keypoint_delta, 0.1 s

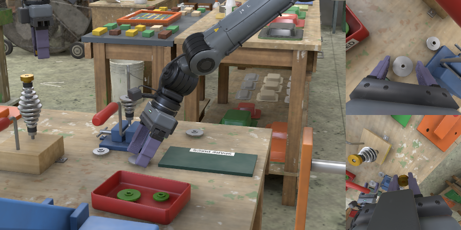R -333 281 1289, 0 100 0, -47 0 88, 27. L -83 494 1129, -47 87 -15, -31 0 95, 70. Base. Camera 513, 0 33 94, 100 0 0

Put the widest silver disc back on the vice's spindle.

R500500500487500523513500476 L499502502499500495505500497 B500500500
